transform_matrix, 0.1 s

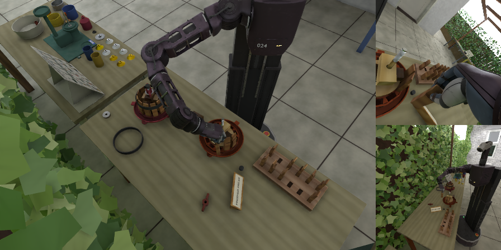R 428 -190 228, 10 18 -98, -12 98 17, 4, tips 13 31 104, 19 48 105, 6 48 105, -9 36 47, -18 35 43. Base. Camera 916 -206 1082, -54 -10 -83, -9 99 -7
matrix: -0.987 -0.123 0.102 0.428 -0.103 0.978 0.183 -0.190 -0.122 0.170 -0.978 0.228; gripper: 0.004; thumb: 0.013 0.031 0.104; index: 0.019 0.048 0.105; middle: 0.006 0.048 0.105; ring: -0.009 0.036 0.047; little: -0.018 0.035 0.043
base: 0.000 0.000 0.000

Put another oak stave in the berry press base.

matrix: -0.962 -0.263 0.079 0.379 -0.239 0.944 0.227 -0.231 -0.134 0.199 -0.971 0.204; gripper: 0.000; thumb: 0.014 0.045 0.099; index: 0.018 0.041 0.103; middle: 0.005 0.041 0.102; ring: -0.009 0.036 0.046
